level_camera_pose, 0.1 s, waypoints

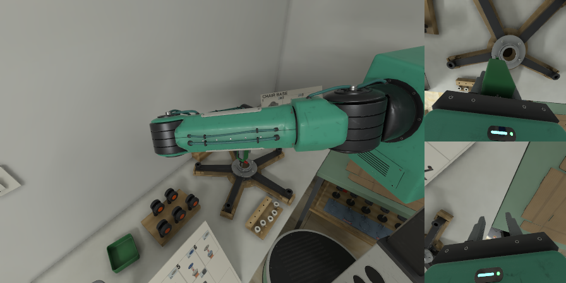R 596 685 834, 0 100 0, 99 -1 -17, 47. L 119 637 654, 0 100 0, 71 0 71, 42. Base. Camera 852, -3 65 76, 100 5 0
R649671459500600500599499483047 L530659414500600500571500571042 B500500500

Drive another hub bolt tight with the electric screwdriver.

R649671458500600500599500483047 L530659414500600500572500569032
